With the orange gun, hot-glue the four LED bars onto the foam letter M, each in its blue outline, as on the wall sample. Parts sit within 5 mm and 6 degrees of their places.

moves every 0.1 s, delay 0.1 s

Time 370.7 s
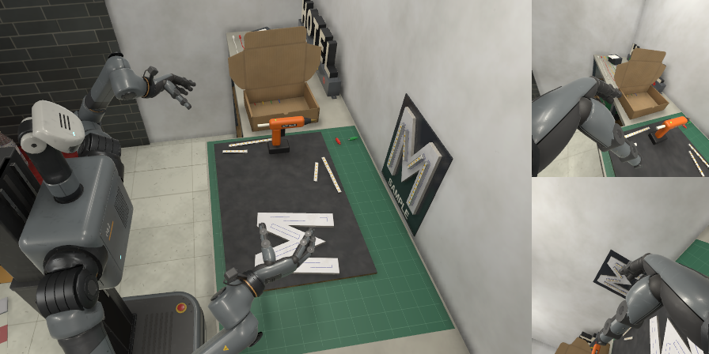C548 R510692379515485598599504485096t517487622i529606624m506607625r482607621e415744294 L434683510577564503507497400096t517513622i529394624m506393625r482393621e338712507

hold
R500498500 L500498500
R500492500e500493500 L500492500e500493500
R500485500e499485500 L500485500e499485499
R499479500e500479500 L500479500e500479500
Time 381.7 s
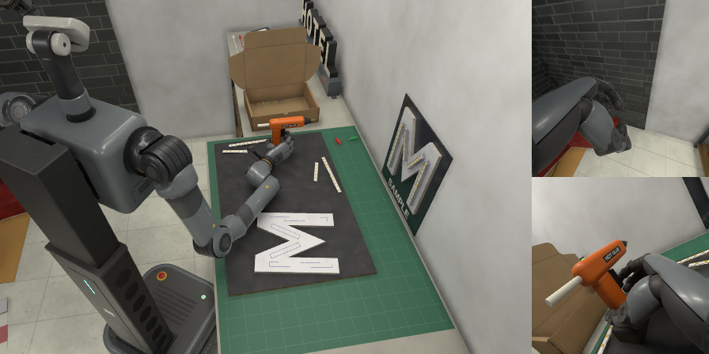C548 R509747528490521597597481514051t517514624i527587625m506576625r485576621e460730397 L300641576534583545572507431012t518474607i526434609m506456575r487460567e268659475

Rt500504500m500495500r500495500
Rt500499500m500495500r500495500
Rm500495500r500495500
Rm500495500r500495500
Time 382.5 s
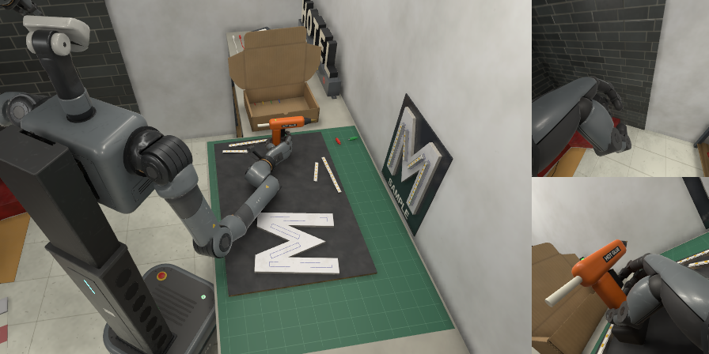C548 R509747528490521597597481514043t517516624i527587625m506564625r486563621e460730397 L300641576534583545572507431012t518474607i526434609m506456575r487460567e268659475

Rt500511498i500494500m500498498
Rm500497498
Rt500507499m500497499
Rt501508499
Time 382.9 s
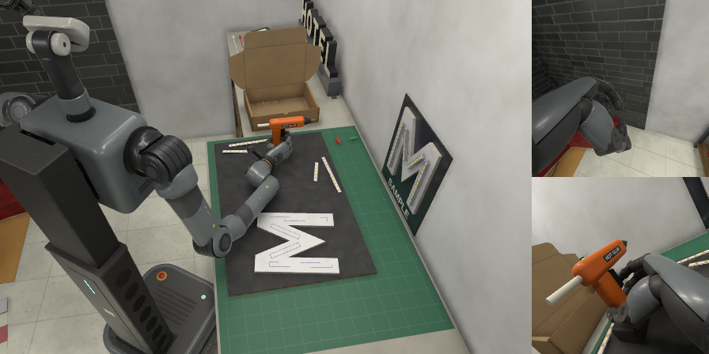C548 R509747528490521597597481514040t517519623i527586625m506564624r485570621e460730397 L300641576534583545572507431012t518474607i526434609m506456575r487460567e268659475

Rt501509499i500494500m500496499
Rt501510499i500493500
Rt500507499i500495500m500497499
R500499500t500506499i500496500 L500500500500501500500
R500491499i500497500 L504502501498502497500
R501480498m500498499 L509504501495504494500
R502466496499499501500 L514507500492506491500
R504455491497498503500t502508499i500496500 L519510499490507488500
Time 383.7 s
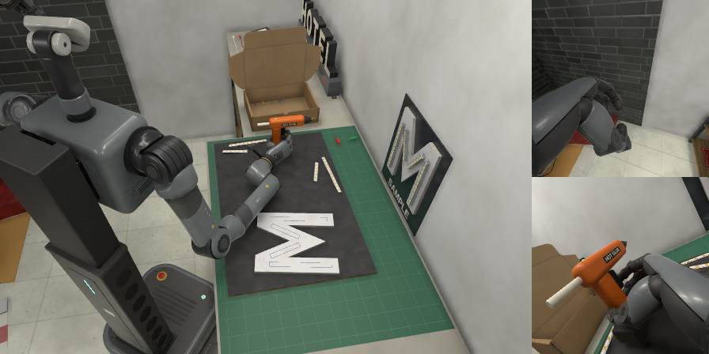C548 R509743527490521597597481514040t516518623i527585625m506563625r485570621e458730396 L302642576539583541570502429012t518474607i526434609m506456575r487460567e268659476

R505453487495496506500 L523511497489508486500
R506458484492494509500 L525511495489508486500
R507463483490493511500e505499500 L528511493490509486500
R507468482489493512500 L529511492490509487500
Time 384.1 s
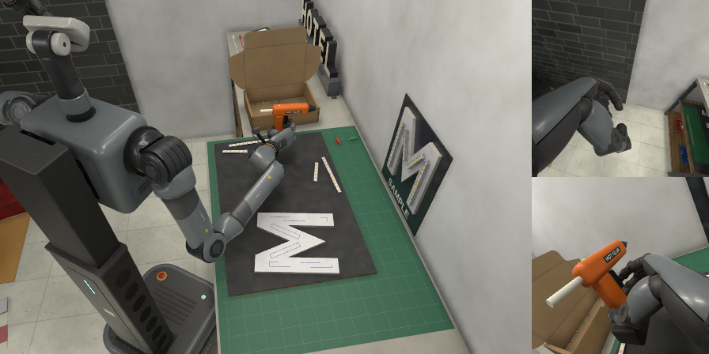C548 R511725522482528594598492521040t516518623i527585625m506564624r485570621e455731394 L312646574558578522559477423012t518474607i526434609m506456575r487460567e269657480

R507470480490494513500 L530511491490509486500
R507472479490494513500 L530511490490509486500
R508471477491495513500 L531512488490509486500e501501502
R509470475492495513500 L532511487491509486500e501501501
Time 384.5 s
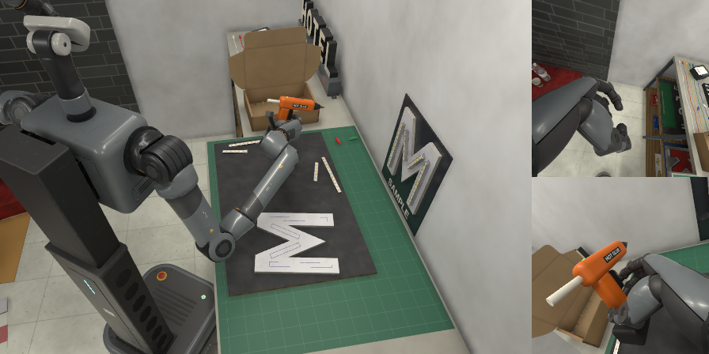C548 R514713513467538587594515529040t517518623i527585625m506564624r485570621e464728394 L326651570575566502542455421012t518474607i526434609m506456575r487460567e270658482

R510468472493496515500 L534511486491509486500
R511466470495497516500e524487500 L535511486491509486500
R513464468499498516500e517488500 L537511485491510486500
R513465468501499516500e514489499 L538513484491510485500
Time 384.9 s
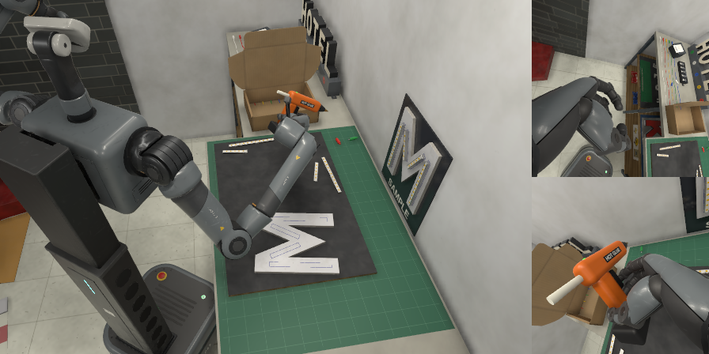C548 R517700501454538580587538532040t517519623i527585625m506564625r485570621e475722393 L342655564585549483520438424012t518474607i526434609m506456575r487460567e270659482

R511472473502499512500 L539513483492510485500
R509479480503499508500t501506500m500497499 L541514482493510485500
R506488488502500505500 L545516481493510486500
L547517481494509487500
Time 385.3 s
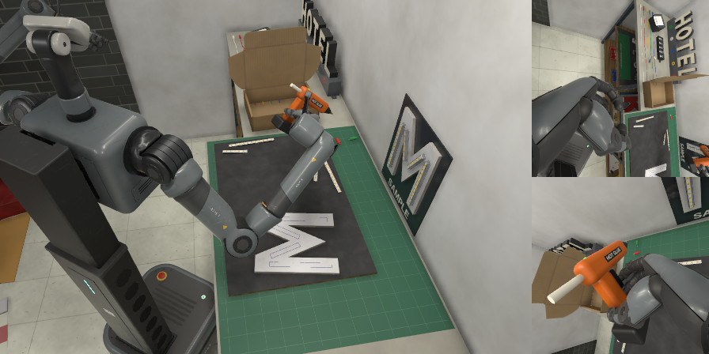C548 R521687489447527580578553534040t517519623i527586625m506565625r485570621e480719392 L359660556590527464494428431012t518474607i526434609m506456575r487460567e271662484

L547519481496508488500
R500499500 L547521481498508489500e505499513
L546523482499507492500
L545524483500506495500
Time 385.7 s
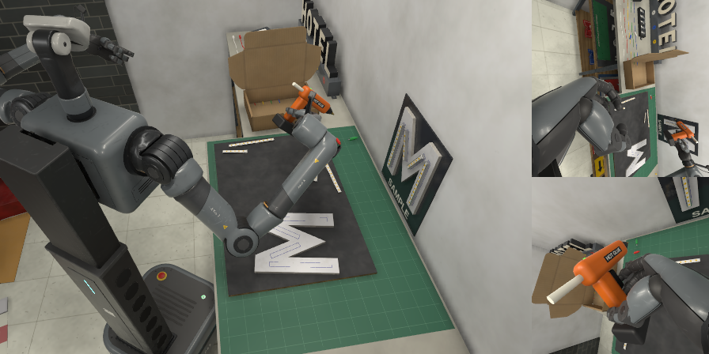C548 R522686489446525580577555534040t517519624i527586625m506565625r485570621e480718392 L380667547587508451472426439012t518474607i526434609m506456575r487460567e273663489

L544526484503504497500
L543527485504503499500
L541529486505502502500
L541530488507501504500
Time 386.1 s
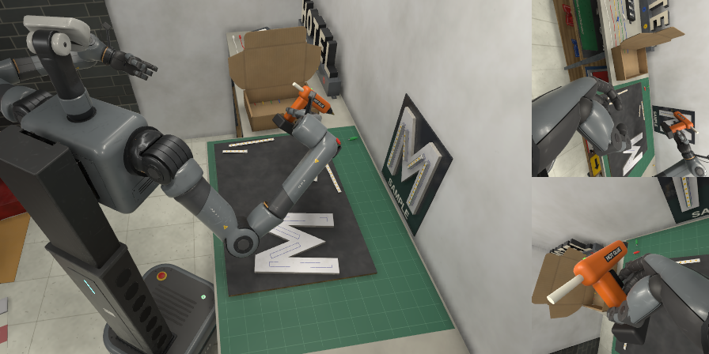C548 R522686488446525580577555534040t517519624i527586625m506565625r485570621e481718392 L400678540583504445464429440012t518474607i526434609m506456575r487460567e278660499

L541532488509501507500
L540533488510500509500
L539535489511499511500
L538536490512499513500
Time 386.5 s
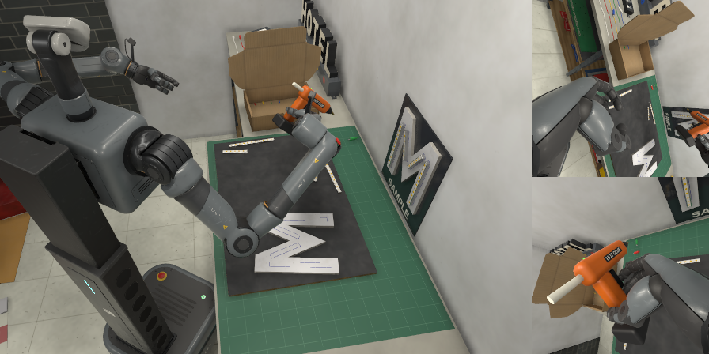C548 R522686489446525580577554534040t517519624i527586625m506565625r485570621e480718392 L417692535581518444469433433012t518474607i526434609m506456575r487460567e288666512

L535536492512499514500
L532534493512498515500
L529532495512498516500
L526530496512497516500
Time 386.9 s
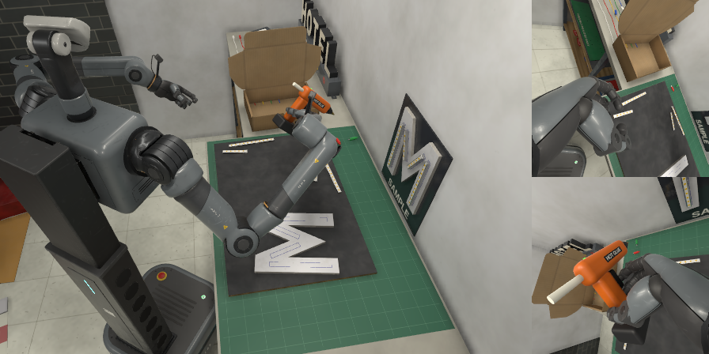C548 R522686489446525581577555534040t517519624i527586625m506565625r485570621e480718392 L431707532577539449480439424012t518474607i526434609m506456575r487460567e304668525

L524528497512497516500
L522526497512497516500
L520525497511497516500
L518524498511496516500
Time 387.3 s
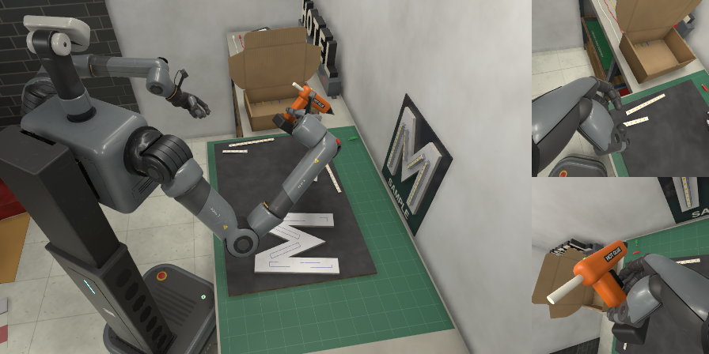C548 R522686489446525580577555534040t517519624i527586625m506565625r485570621e480718392 L443721531567563461496450413012t518474607i526434609m506456575r487460567e324670533

L517523498511497517500
L516522497510497517500
L515521497510496516500
L514520498510496516500
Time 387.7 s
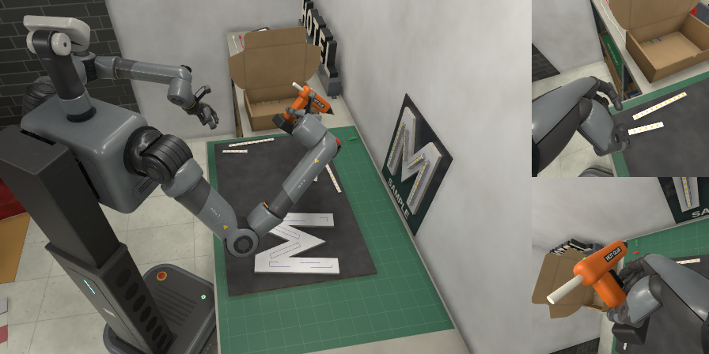C548 R522686489446525580577555534040t517519624i527586625m506565625r485570621e480718392 L451734530548585477513467406012t518474607i526434609m506456575r487460567e345671535

L513519498509497516500
L512518497509497516500
L512517497509496516500
L512517498509496516500
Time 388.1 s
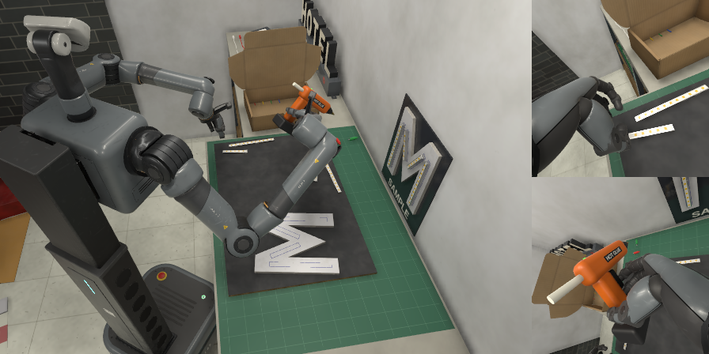C548 R522686489446525580577555534040t517519624i527586625m506565625r485570621e480718392 L456743530526596492524485404012t518474607i526434609m506456575r487460567e366672531

L512518497508497516500
L513519496508497514500
L514520495506498509500
L514522494
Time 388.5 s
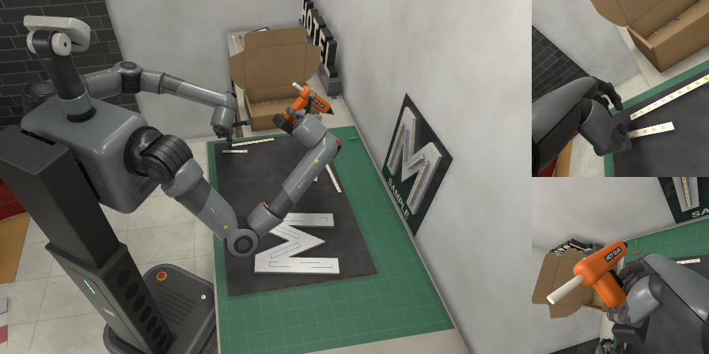C548 R522686489446525580577555534040t517519624i527586625m506565625r485570621e480718392 L461751529503600505531504405012t518474607i526434609m506456575r487460567e385675520

L509516496
L503506499
hold
hold
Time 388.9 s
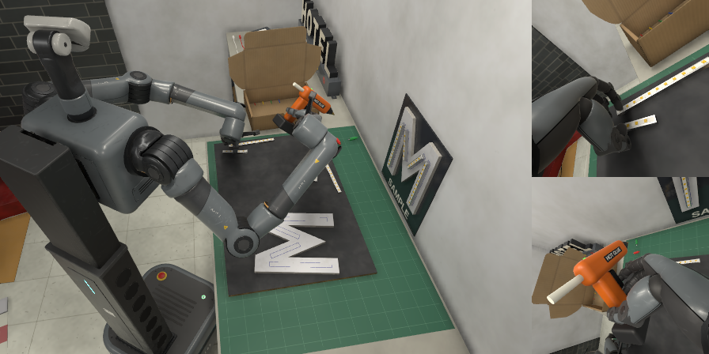C548 R522686488446525580577555534040t517519624i527586625m506565625r485570621e480718392 L465758527499600507531507405012t518474607i526434609m506456575r487460567e392678514

hold
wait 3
L499499499
hold
hold
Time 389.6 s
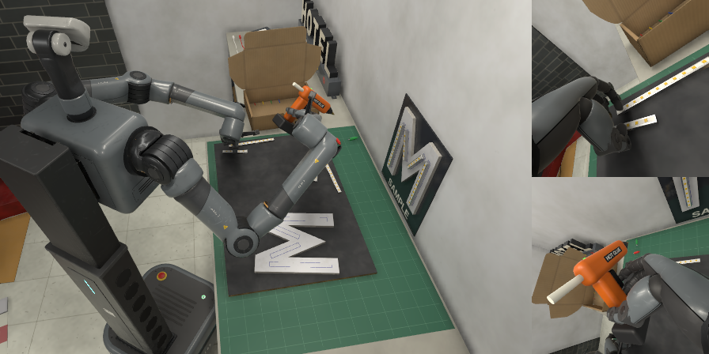C548 R522686489446525580577555534040t517519624i527586625m506565625r485570621e480718392 L465758527500600507531507405012t518474607i526434609m506456575r487460567e391678514

L500507498500499500500
L500514497t500498500i500503500
L499516497t500495501i500505500
L499514498i500505500
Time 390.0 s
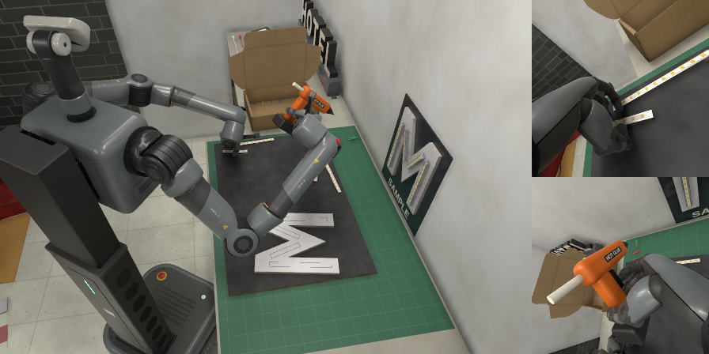C548 R522686488446525580577555534040t517519624i527586625m506565625r485570621e480718392 L465762527500600507532507405010t518473607i526435609m506456575r487460567e392680512

L499509499t500497500i500505500
Li500505500
Lt500499500
Lt500498500i500505500
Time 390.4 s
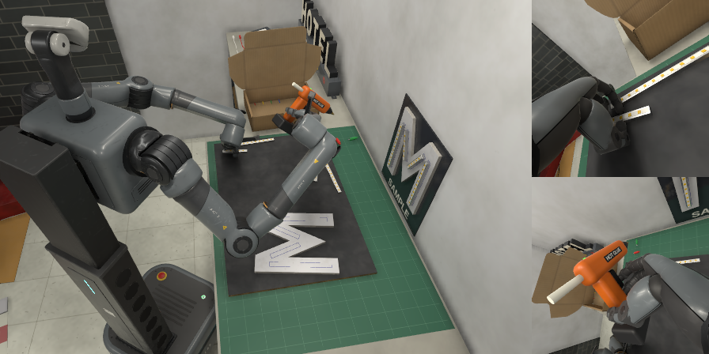C548 R522686488446525580577554534040t517519624i527586625m506565625r485570621e480718392 L465763527500600509532508406004t518469608i525439609m506456575r487460567e393681511

Lt500497500
Lt500496500i500505500
Lt500496500i500505500
Lt500501499i500501499
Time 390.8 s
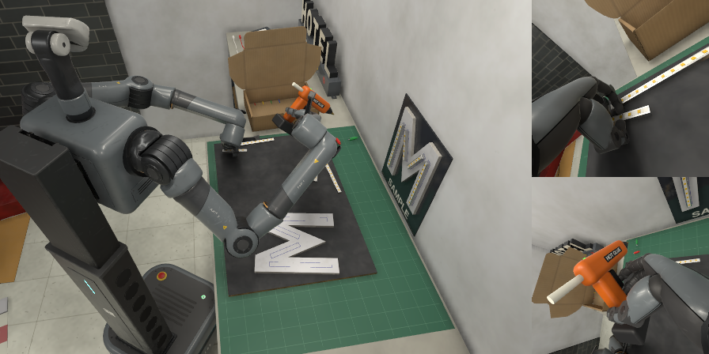C548 R522686488446525580577554534040t517519624i527586625m506565625r485570621e480718392 L465763527500600509532509406001t518466608i525441610m506456575r487460567e393681511

L500505498t500499498i500503498m500500498r500500499
L500498498t501498498i500504497m500500497r500500497
L500489498t500497499m500500497
L499478501m500500497r500500497
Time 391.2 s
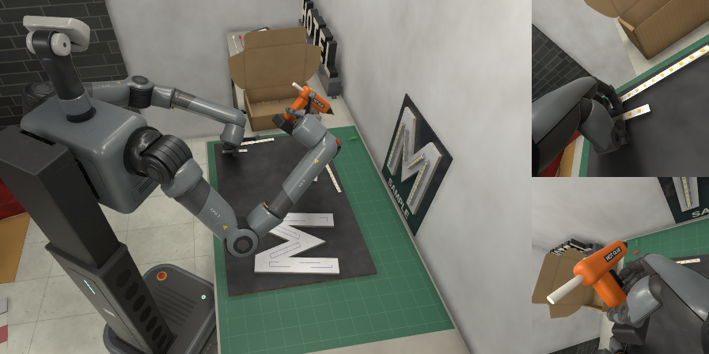C548 R522686488446525580577554534040t517519624i527586625m506565625r485570621e480718392 L465763526500600508532508405001t518466607i525442608m506456573r487460566e393681511

L499475500t500496499i499504499m500500497r500500497
L499484500t501495498m500500497r500500497
Lt501494497i500505498m500500497r500500497
Lt501493497i499506497m500500497
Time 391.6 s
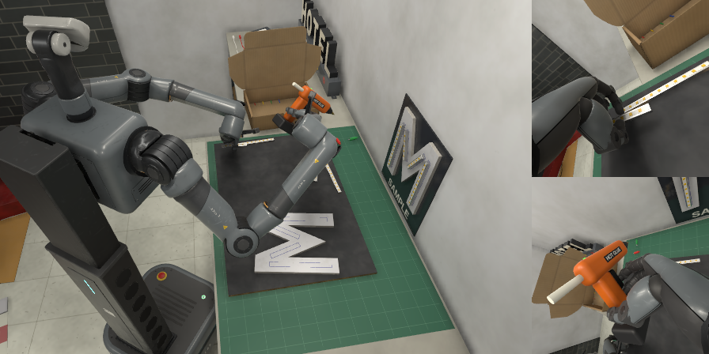C548 R522686488446525580577554534040t517519624i527586625m506565625r485570621e481718392 L465754526500600507532507405000t517466607i525442609m506456569r487460561e392677514

Li499507497m500500497r500499498
Lm500500497r500499498
Lm500500497r500499498
hold
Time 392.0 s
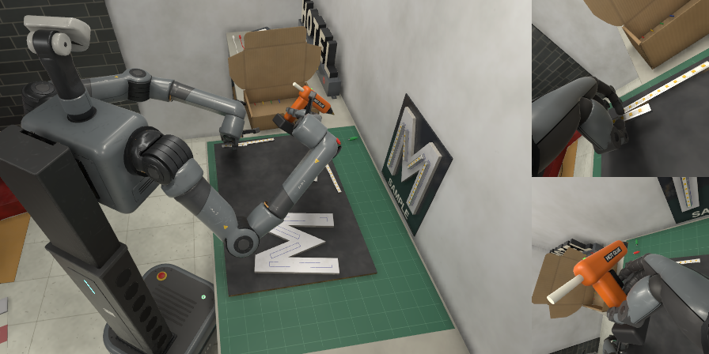C548 R522686488446525580577555534040t517519624i527586625m506565625r485570621e480718392 L465755526500600507532507405000t517466607i525443609m506456566r487459559e392676514

L499500500
Lm500499499r500499499
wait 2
L499503495
L500508491e501509495
L501511490
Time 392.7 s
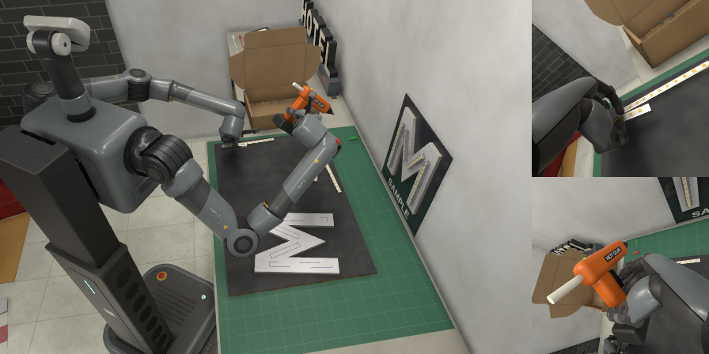C548 R522686489446525580577555534040t517519624i527586625m506565625r485570621e480718392 L465755526500600507532507405000t517466608i525443609m506455563r487458557e392677514

L500511491
L500511494
L500510496t501495498i500505497r500499500
L499507499t500498499i500502499r500499500
